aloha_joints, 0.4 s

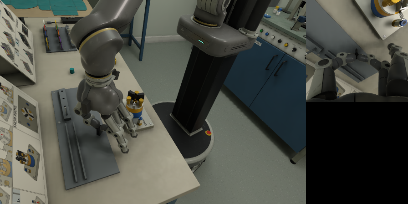R joints -12 54 15 73 -33 65 -113, 691 239 886, 0 0 -100, -57 82 0, 2, tips 0 -15 158, 30 96 176, 0 11 160, -30 96 176. Torso joints 774. Base. Camera 841 601 1357, -51 -55 -66, -81 56 16
[-0.206, 0.944, 0.264, 1.267, -0.568, 1.132, -1.969, 0.02, 0.000, -0.015, 0.158, 0.030, 0.096, 0.176, 0.000, 0.011, 0.160, -0.030, 0.096, 0.176, 0.774, 0.000, 0.000, 0.000]

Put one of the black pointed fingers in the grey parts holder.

[-0.203, 0.958, 0.267, 1.261, -0.564, 1.128, -1.971, 0.00, 0.000, -0.008, 0.154, 0.030, 0.095, 0.176, 0.000, 0.001, 0.155, -0.030, 0.095, 0.176, 0.774, 0.000, 0.000, 0.000]
